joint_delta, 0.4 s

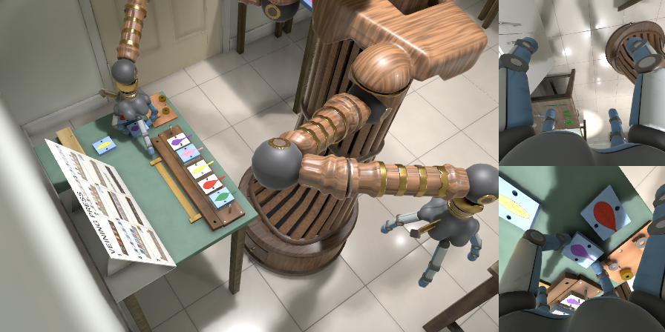R joints 56 95 -114 111 86 -65 -126, 618 -310 27, 0 0 -100, -100 -1 0, 65, tips 0 -41 179, 142 0 161, 0 43 179, -141 0 161. L joints 14 107 72 132 -114 -91 -17, 148 626 345, 0 0 -100, 68 -74 0, 195, tips 0 110 179, 110 0 179, 0 -110 179, -110 0 179. Torso joints 283. Camera 831 803 1383, -31 -47 -83, -88 48 6

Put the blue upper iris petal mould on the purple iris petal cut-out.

R502512511505515494497485t500503500i495500504m500496499r504500503 L500498503502503502499500 T503
